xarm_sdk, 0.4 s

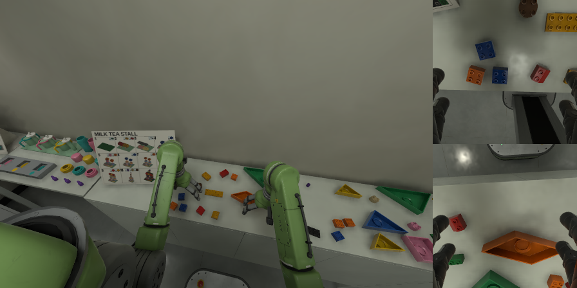R 377 -122 125, 0 0 -100, 3 100 0, 121, tips 18 -69 147, 18 68 147, -18 68 147, -18 -68 147. L 402 219 128, 0 0 -100, 0 -100 0, 126, tips 18 74 147, 18 -74 147, -18 -74 147, -18 74 147. Base. Camera 111 14 734, 71 13 -69, 18 -98 0
right.set_servo_cartesian([377.4, -122.5, 125.1, 179.9, 0.3, 178.0])
right.set_gripper_position(817)
right.move_thumb(18.4, -68.8, 147.0)
right.move_index(18.4, 68.5, 147.2)
right.move_middle(-18.4, 68.5, 147.2)
right.move_ring(-18.4, -68.5, 147.2)
left.set_servo_cartesian([401.8, 219.3, 127.7, -179.9, 0.0, -0.1])
left.set_gripper_position(850)
left.move_thumb(18.4, 74.0, 146.6)
left.move_index(18.4, -74.1, 146.5)
left.move_middle(-18.4, -74.1, 146.5)
left.move_ring(-18.4, 74.1, 146.5)
base.move(0.0, 0.0, 0.0)

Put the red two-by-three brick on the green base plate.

right.set_servo_cartesian([446.8, -67.7, 112.9, 180.2, 3.2, 165.1])
right.set_gripper_position(622)
right.move_thumb(18.4, -57.0, 146.9)
right.move_index(18.4, 50.3, 146.9)
right.move_middle(-18.4, 50.3, 146.9)
right.move_ring(-18.4, -50.3, 146.9)
left.set_servo_cartesian([403.0, 219.9, 127.0, -180.0, 0.0, -0.1])
base.move(0.0, -0.1, 0.0)
